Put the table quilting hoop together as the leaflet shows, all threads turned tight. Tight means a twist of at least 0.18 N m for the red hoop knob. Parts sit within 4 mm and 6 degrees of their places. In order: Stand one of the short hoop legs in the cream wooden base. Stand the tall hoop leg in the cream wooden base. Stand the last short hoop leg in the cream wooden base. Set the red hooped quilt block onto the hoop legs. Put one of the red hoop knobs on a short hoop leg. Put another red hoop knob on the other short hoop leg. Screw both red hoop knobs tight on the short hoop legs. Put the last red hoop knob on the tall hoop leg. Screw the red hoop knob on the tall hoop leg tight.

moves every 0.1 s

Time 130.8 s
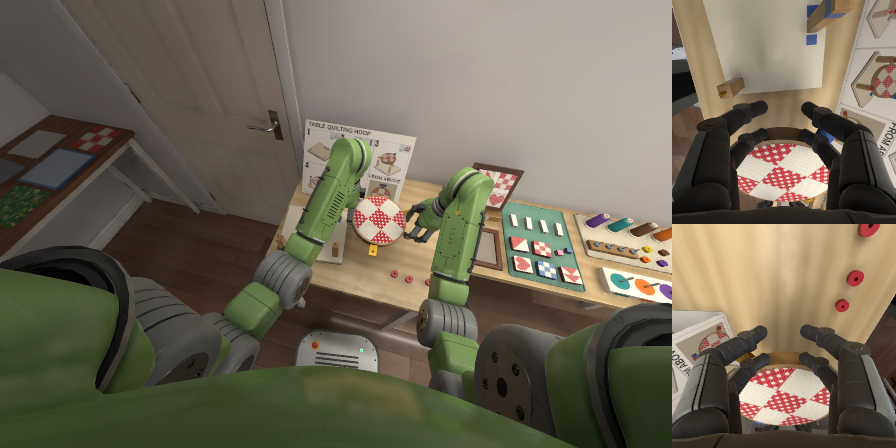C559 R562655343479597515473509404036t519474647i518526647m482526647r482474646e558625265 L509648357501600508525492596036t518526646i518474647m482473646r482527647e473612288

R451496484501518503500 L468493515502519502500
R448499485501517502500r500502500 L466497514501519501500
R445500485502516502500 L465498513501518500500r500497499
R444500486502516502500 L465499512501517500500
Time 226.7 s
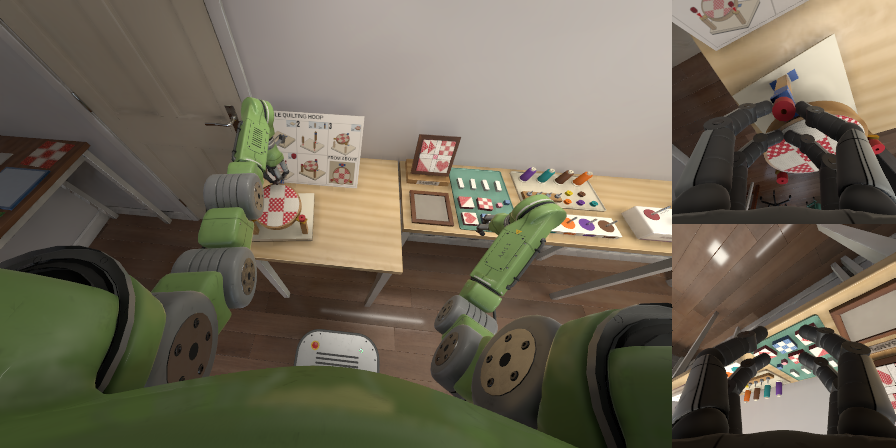C559 R635663343525592530423500564034t518475646i518525646m482525647r482475646e573632268 L444656397497600496587500451023t519519647i518480647m482492643r482508643e450589323

L500497496504491498500t500502500i500498500m500497500r500503500
L501496495505481498500t500506500i500495500m500492501r500508501
L505497496503464499500t500504499i500497499m500489502r500511502
L508498497501449499500t500502500i500499500m500489503r500511503
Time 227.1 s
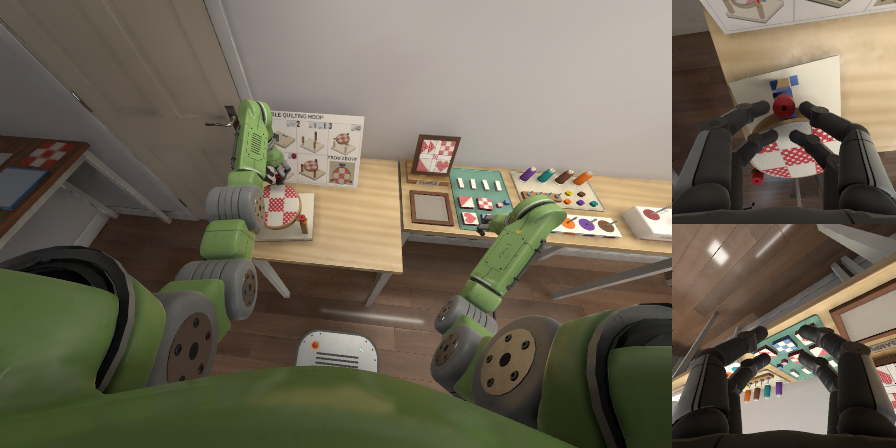C559 R635663343525592530423500564034t518475646i518525646m482525647r482475646e574632268 L446655397500600500599500486032t519524647i518476647m482484644r482516644e450594319

L509498500500441499500m500492503
L508499502500440500500t500499500m500495501r500505501
L508499504500440500500r500503501
L507500504500439499500m500498500
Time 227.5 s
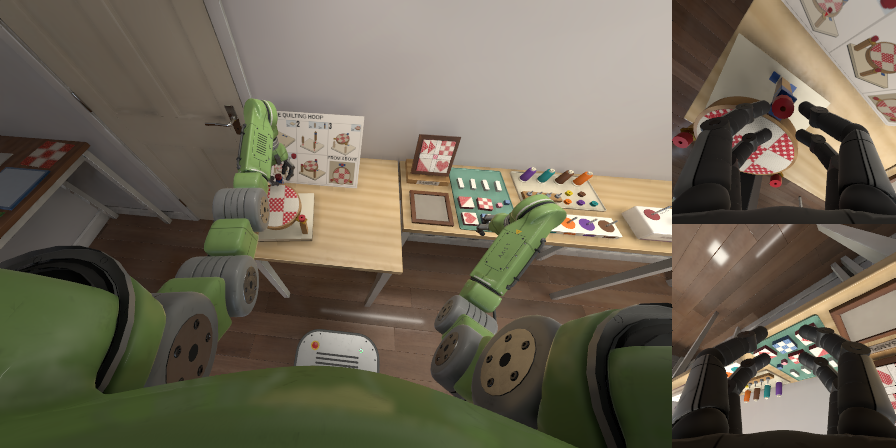C559 R635663343525592530423500564034t518475646i518525646m482525647r482475646e573632268 L449655398500600500575500566030t519523647i518477647m482478646r482523646e451596319

L505499505500439499500
L503499506500440500500
L502499507500440500500
L500499508500439500500
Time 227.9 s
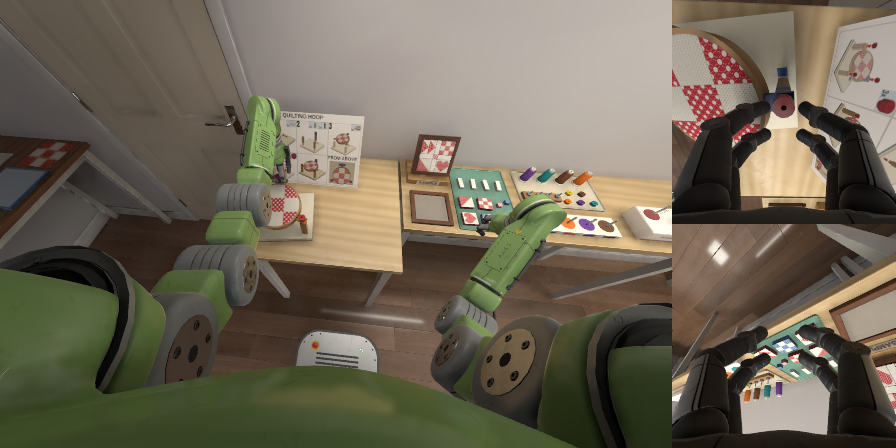C559 R635663343525592530423500564034t518475646i518525646m482525647r482475646e573632268 L451655401500600500498500600030t519523647i518477647m482477646r482523647e452596323

L498499508500439499500
L495499507500440499500
L493499505500440500500
L492498504500439500500
